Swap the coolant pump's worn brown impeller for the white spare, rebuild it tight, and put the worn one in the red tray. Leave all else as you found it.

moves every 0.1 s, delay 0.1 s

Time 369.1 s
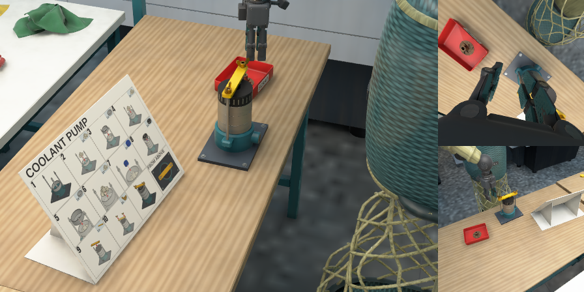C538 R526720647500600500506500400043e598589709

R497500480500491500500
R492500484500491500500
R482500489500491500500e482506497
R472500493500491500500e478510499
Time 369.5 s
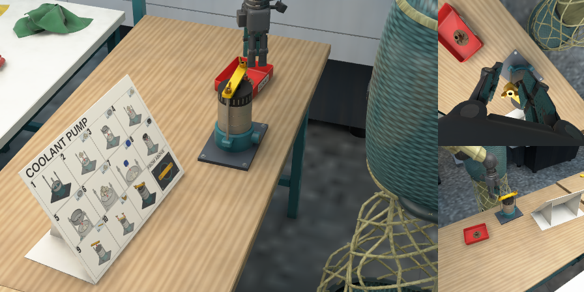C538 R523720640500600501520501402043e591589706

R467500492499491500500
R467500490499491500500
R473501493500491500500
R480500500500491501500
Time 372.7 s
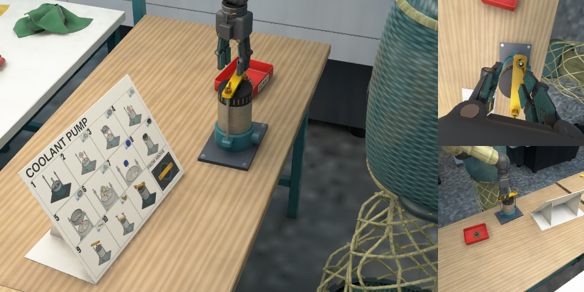C538 R509721631500600501587500451044e577601709

R481500506499491500500
R485500509499491501500
R492500513500491501500
R501500519500491500500e511509515
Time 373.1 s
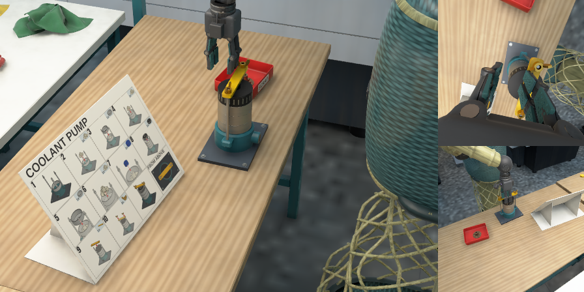C538 R503721635500600500593500463044e576604711

R507500524500491500500e519511521
R509500528500491500500e522511522
R508500527500491500500e521510520
R509500518501491500500e517507515
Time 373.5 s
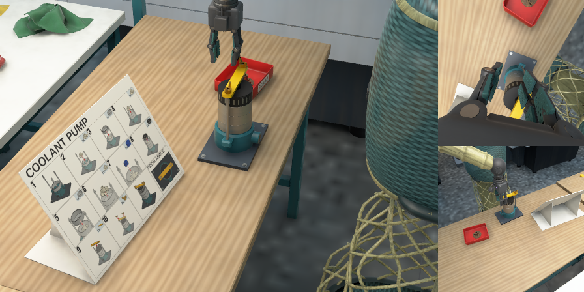C538 R506721646500600499597500476044e584609720

R511500508501491500500
R515500501501491500500
R519500496500491500500
R517500491500491499500
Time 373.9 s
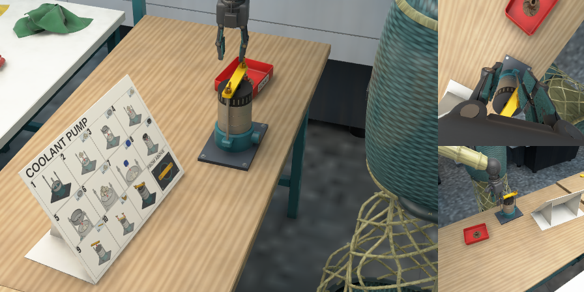C538 R512721648499600500599501490043e590610724

R512500487500491499500
R505500477500491500500
R501500469500491500500e480496487
R501500465500491500500e477496484
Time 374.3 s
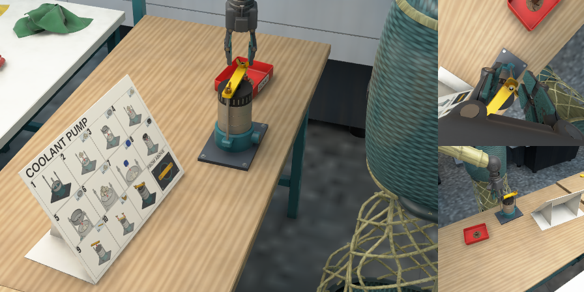C538 R515721639500600500600500503044e585609720

R502500467500491500500e478495484
R499500474500491500500e481497487
R494500482499491500500
R487500488499491500500
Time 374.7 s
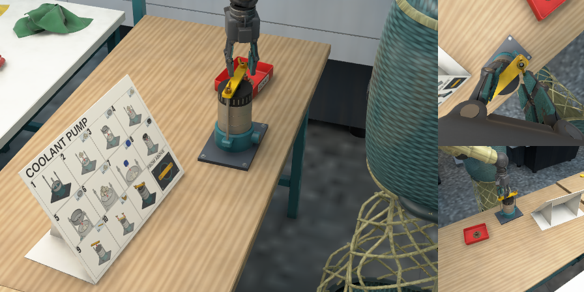C538 R515721628500600501599500517044e577607714

R482500493500492500500
R482500498500492500500
R486500504499491500500
R489500515499491500500
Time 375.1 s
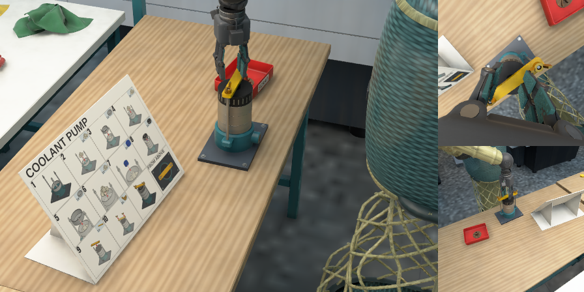C538 R508721627500600500595500530044e573609713

R490500524500491500500e510512516
R489500527500491500500e511513517
R489500526500491500500e510512515
R495500520501491500500e509509512
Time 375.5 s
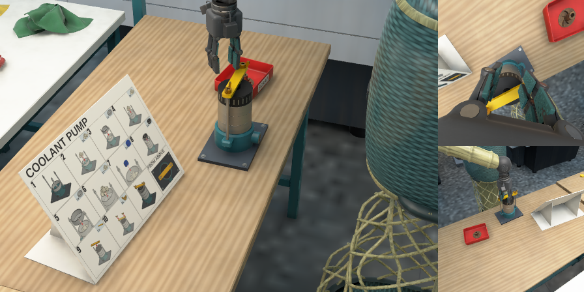C538 R503721638500600499591500542044e577615719

R503500514501491500500e510506510
R511500510500491500500
R517500509500491500500
R518500504500491500500
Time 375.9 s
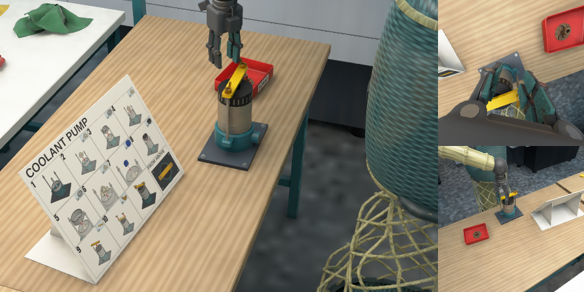C538 R507721643500600500584500554043e582617724

R518500496500491500500
R518500485500491500500
R519500479501491500500e496497496
R515501486
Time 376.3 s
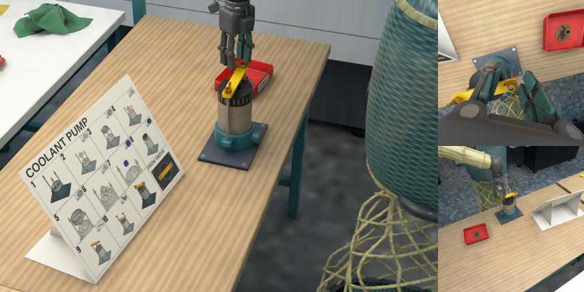C538 R515721638499600500576500565044e584616724

R509502498
R504503503499500499500
hold
hold
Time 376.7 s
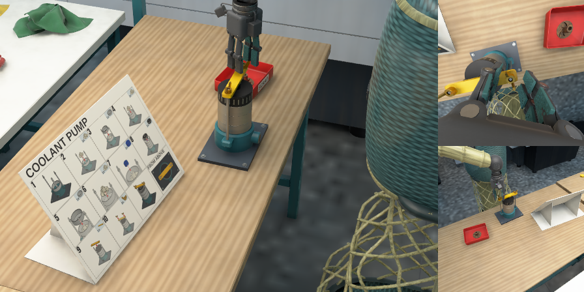C538 R517722638500600500575500566044e585617725

R500499498500500500460
R500499499500500500460
R500500500500500500460
R500500500500500500472
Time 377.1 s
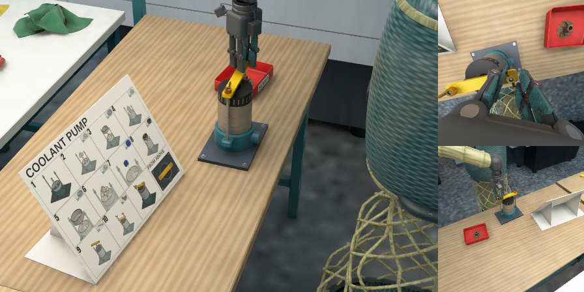C538 R517722638500600500575500566013e584617725

hold
hold
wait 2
R500500499500519500500
R500500499500537501500e500488492
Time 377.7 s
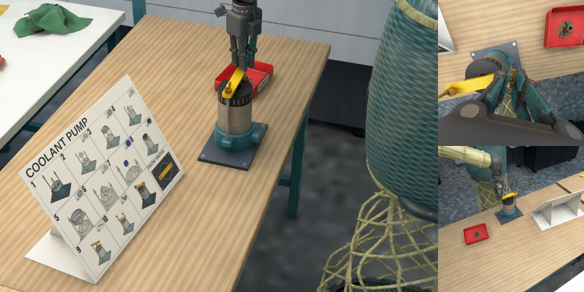C538 R517722638500600500577500564013e585615724

R500500499501544501500
R500500499500543500500e501486491
R500500499500539500500
R500500499500534500500e500489492
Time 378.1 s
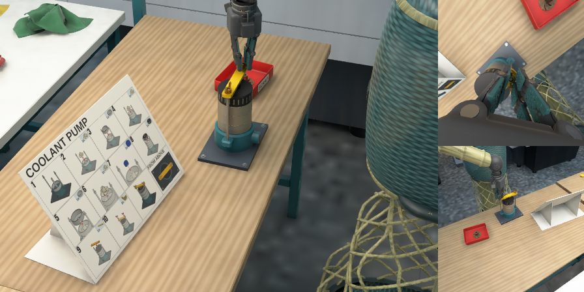C538 R517722638500600500600500506013e585609720

R500500499500533500500
R500500499501533501500e500488491
R500500499501534501500
R500500499500532500500
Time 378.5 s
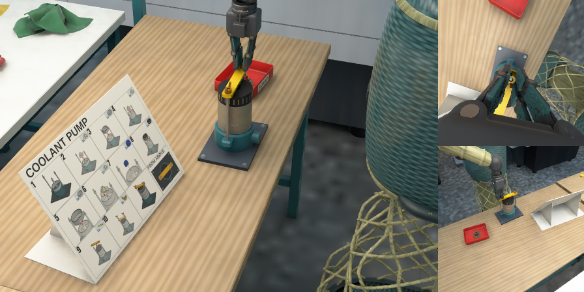C538 R517722638500600500591500459013e585605717

R500500499500521500500
hold
hold
R500500499500504500530
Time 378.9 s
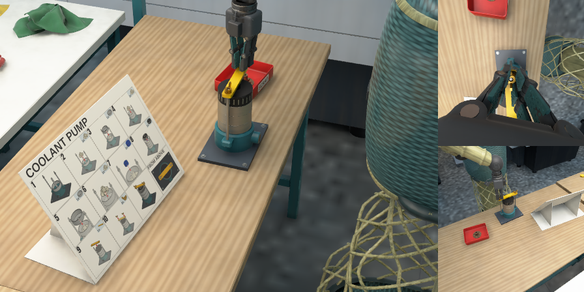C538 R517722638500600500580500440013e585602715

hold
hold
hold
R500498500
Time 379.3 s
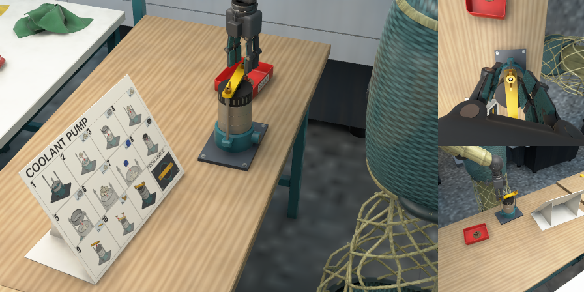C538 R517722637501600500578500438043e585602715

R500489500
R500479499e512495502
R501467497e517492502
R502458495500500500540e519488499
